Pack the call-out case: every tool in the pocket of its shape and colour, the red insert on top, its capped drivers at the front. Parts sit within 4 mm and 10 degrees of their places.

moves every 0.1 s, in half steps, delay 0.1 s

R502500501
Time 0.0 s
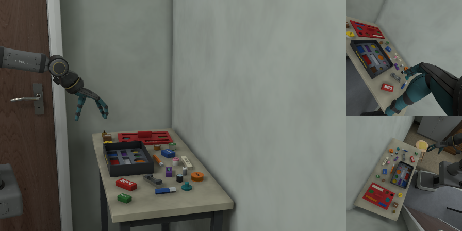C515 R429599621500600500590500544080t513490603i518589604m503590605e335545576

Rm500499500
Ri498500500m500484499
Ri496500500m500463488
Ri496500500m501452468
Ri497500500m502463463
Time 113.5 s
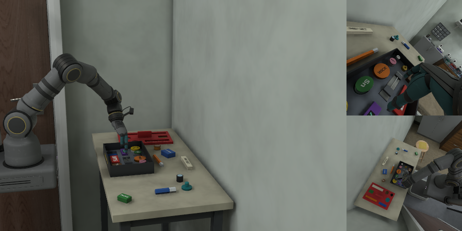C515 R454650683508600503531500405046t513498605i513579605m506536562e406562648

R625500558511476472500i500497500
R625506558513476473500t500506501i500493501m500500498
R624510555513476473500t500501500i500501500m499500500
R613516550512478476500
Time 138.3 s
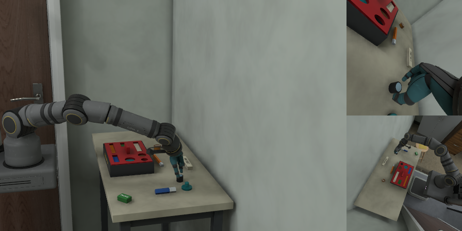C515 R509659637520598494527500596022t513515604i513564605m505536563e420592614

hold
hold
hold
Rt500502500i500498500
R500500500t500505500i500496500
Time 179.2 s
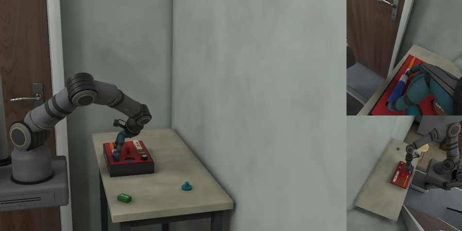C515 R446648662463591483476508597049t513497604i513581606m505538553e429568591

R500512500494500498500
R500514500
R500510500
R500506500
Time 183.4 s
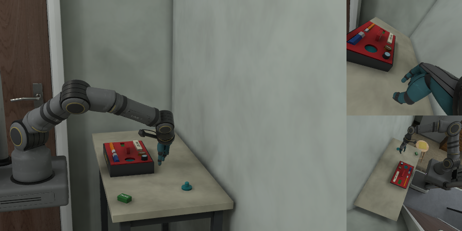C515 R494646633487599503529501596018t513517604i513560606m505536562e427572579

R598526443494532482500i500496499
R581534453493526486500t500505500i501494499m500500499
R551540470494518490500t499500500i500499500m499500500
R524540486i500502500
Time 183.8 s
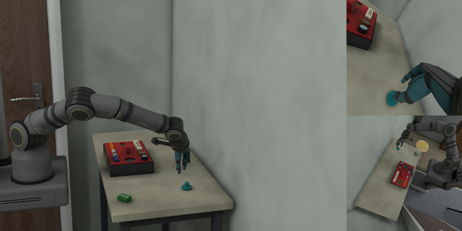C515 R512650623498600501548500588014t513520604i513556605m506537562e432578579

R507528498
Rm500500501
hold
Rt501500500
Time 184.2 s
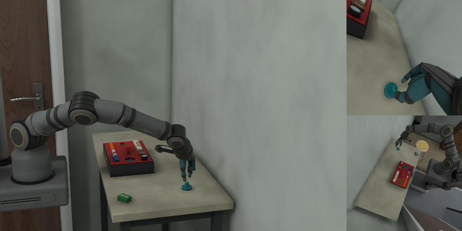C515 R515655621500600500551500586015t512520604i513558605m505536562e433581579

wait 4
R499498502
hold
hold
hold
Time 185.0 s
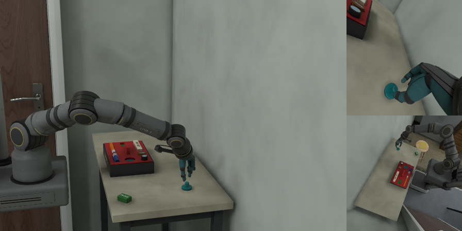C515 R515655621500600500551500586015t513519604i513558605m505536563e433580579

R500510500
R500518500
R500526500502500501500
R500526500
R500522500
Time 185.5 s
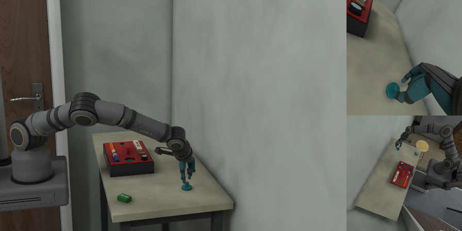C515 R515658621500600500551500586015t513519604i513558605m505536563e434582579

R500518500
hold
hold
hold
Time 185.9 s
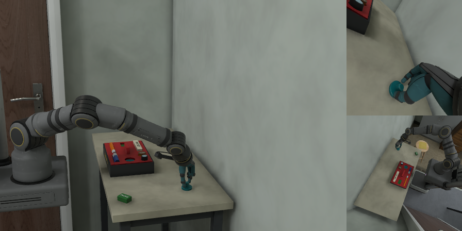C515 R515661621500600501551499586015t513519604i513558605m505536563e435584579

Rt500502500i500499500
Rt500504500i500497500
Rt500504500
Rt500504500i500497500
Rt500504500i500497500
Ri500497500
Rt500503500i500497500
Rt500503500i500497500
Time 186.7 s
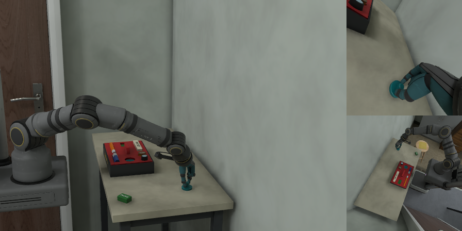C515 R515661621500600501551499586007t513526604i513554605m505536563e435584579

Rt500504500i500497500
Rt500501500i500499500
Rt500504498i501495498m500500498
Rt500506498i501493498m500500497
R498496499t500508498i501492498
R495480503m500500497
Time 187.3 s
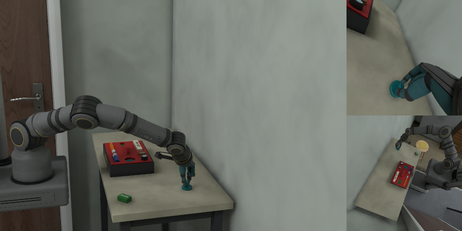C515 R515661621500600501551500586004t513527604i514552605m505537561e435584579

R488458507m500500497
R467436522500498500500t501508498
R445426537502498499500m500500497
R420430553505496497500t501509497i501492497
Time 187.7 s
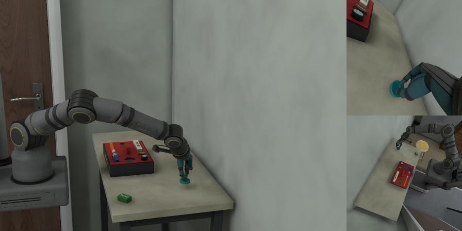C515 R512654623500600501551499586004t513528604i513552605m505537557e432579579

R405440564507496498500t501510497i501491497m500500497
R392452571507494498500i501490497
R390462574506494500500m500500498
R385474575506494500500m500501498
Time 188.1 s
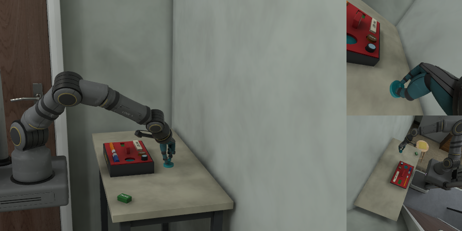C515 R498644633503600504549496587003t513528604i513552605m505537555e421565579

R385482577506494500500
R385492577507494498500
R387500576507494498500
R397512568
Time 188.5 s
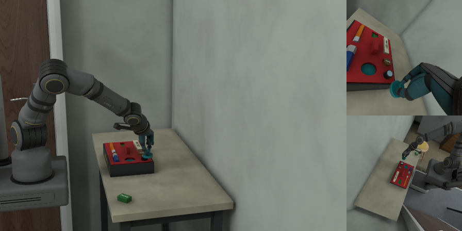C515 R475640649504600508545491589004t513528604i513551605m505538553e411556581

R412522558504496499500
R438528540
R462530525
R482520512502498501500
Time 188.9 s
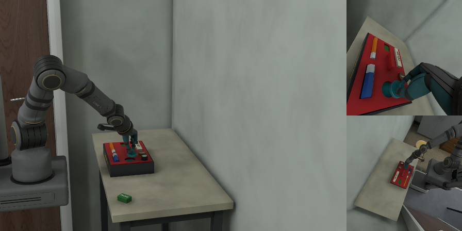C515 R460644659505599510544489589004t513528604i513551605m505538553e407554582

R495510505
hold
hold
hold
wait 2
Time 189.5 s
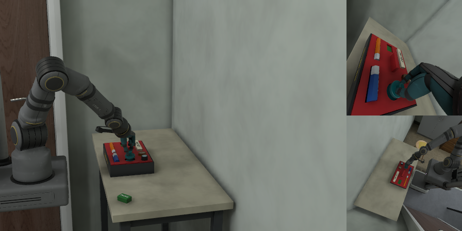C515 R459646660505599510543488590004t513528604i513551605m505538553e409555582

R502500499
hold
R502500499
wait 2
R501504498502500501500
R499510498504500501500
R499512498
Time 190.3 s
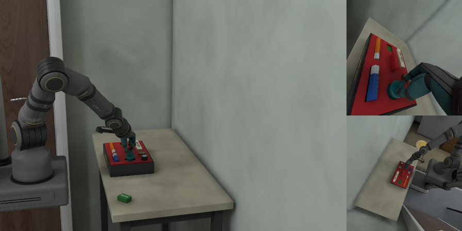C515 R459647660505599511543488589004t513528604i513551605m505538553e409555582

R501508498
R501504498
R501504496
R501506498496500501500
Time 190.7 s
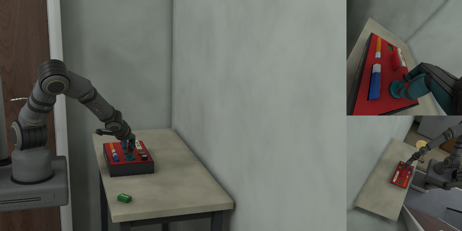C515 R459648659505599512543487589004t513528604i513551605m505538553e411557580

R500508500493500504500
R501508502488500505500
R503506503488500505500
R503504503488500505500
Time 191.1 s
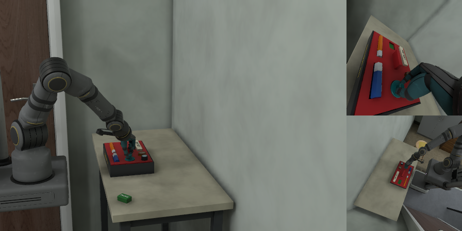C515 R459650659502600507543492590004t513528604i513551605m505538553e411556583

R503502503490500506500
hold
hold
hold
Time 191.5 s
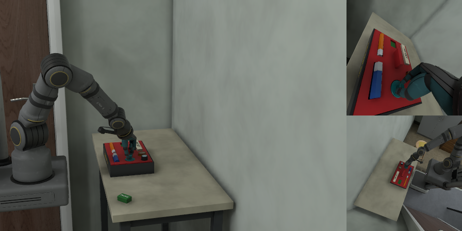C515 R459650660499600502543498590004t513528604i513551605m505538553e411553589

R500500500t500507498i501493498
Rt500502499i500497499
Rt500499500i500501500
R502498501t500499500i500501500
R502496501t500498500i500502500
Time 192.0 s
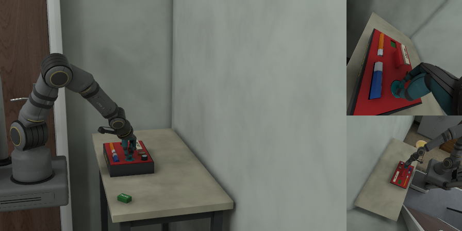C515 R459650660500600502543498590006t513527604i513553605m505538553e411553589

R502492499t500498500i500502500
R501474496t500494500i500506500m500500501
R501460488499502502500t500489500i500511500m500500502
R503464449502504507500m500499506
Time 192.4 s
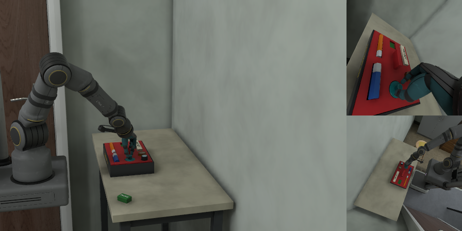C515 R459648659500600502543498590011t513523604i513557605m505538553e409553590

R506484406507506514500t500493500i500506500m500500505
R507500370511508521500m500500505
R509506354512508524500m500500505
R509510347512508526500
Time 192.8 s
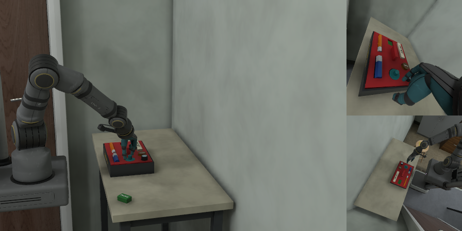C515 R460645643491599506547498588023t513515604i513564605m505537559e403553581

R508514345512508526500
R508520343512508526500
R507524347512510526500
R507530361512508524500
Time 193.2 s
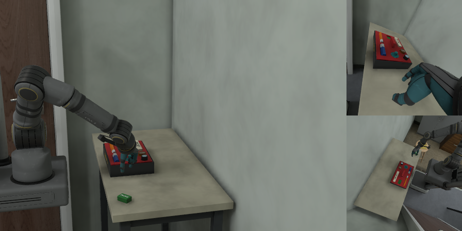C515 R461647616477596515552499586024t513514604i513564605m505537562e398559567

R506536382509506521500
R503540416507504514500
R504536447
R502524476501502504500
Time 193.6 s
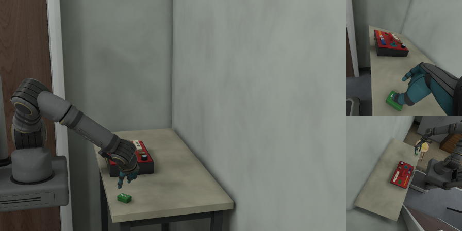C515 R461653597467592523555499583024t513514604i513564605m505537562e399567558

R503512490
hold
hold
hold
R500512500
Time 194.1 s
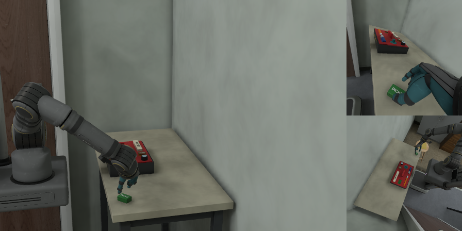C515 R461655595466591523556500583024t513514604i513564605m505537562e400570557

R500524500
R500532500
R502534501
R499528502
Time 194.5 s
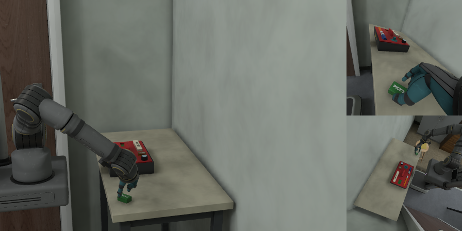C515 R461659595466591523556500583024t513514604i513564605m505537562e401571556

R500520500
R500512500
hold
hold
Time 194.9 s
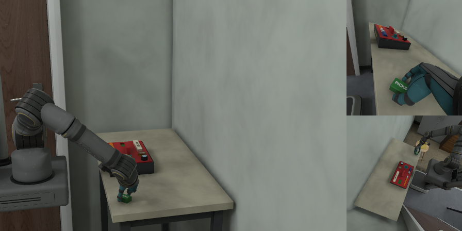C515 R461663595466591523556500583024t513514604i513564605m505537562e403574555

hold
Rt500503500i500497500
Rt500505500i500495500
Rt500505500i500495500
Rt500505500i500495500
Rt500504500i500495500
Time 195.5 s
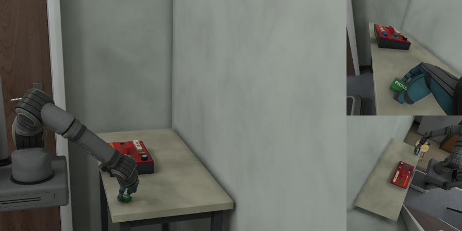C515 R461663595466591523556500583017t513519604i513560605m505537562e403574555

Rt500504500i500495500
Rt500501500i500498500
Rt500505499i500494499m500500499
Rt501509498i501490497m500500497
Rt501511498i502489497
R501496502t501512497i502488497m500500497
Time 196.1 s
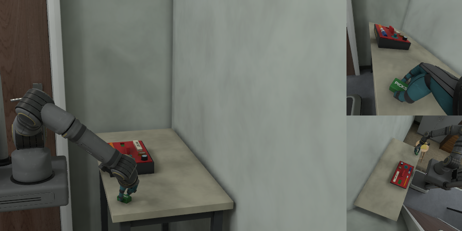C515 R461663595466591523556500583014t513521605i513557606m505537561e403574555

R500478508499502502500m500500497
R499456518499504502500e482474512
R495436544499510502500m500500497
R491426574502514501500
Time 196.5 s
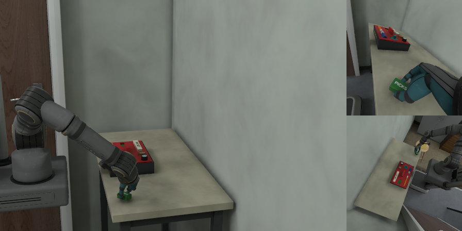C515 R461660596466591523556500583013t513521604i513557606m505537558e402572556

R489428605501520502500
R486438623503524503500m500500498
R485450635505526503500
R484458640505528503500
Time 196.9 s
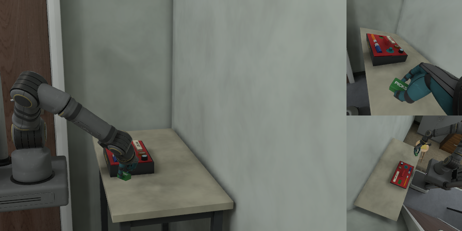C515 R459647612468591527565501576013t513521604i513557606m505537555e397561564

R483464642505528503500m500501498
R483470644505528503500
R483476644505528503500
R482480646506530502500
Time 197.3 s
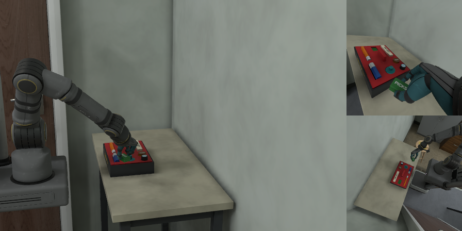C515 R456641638471590534577501564013t513521604i513557606m505538553e396554573

R482484646506530502500
R482488646506530502500
R485492645506528502500
R485496643506528502500
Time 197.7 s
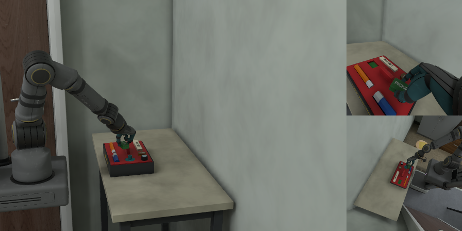C515 R453638663476588540587501550013t513521604i513557606m505538553e400550585

R484500639506528500500e534498598
R485504635506528500500e543510588
R487520619506524500500e569530570
R491540599504520501500e589548554
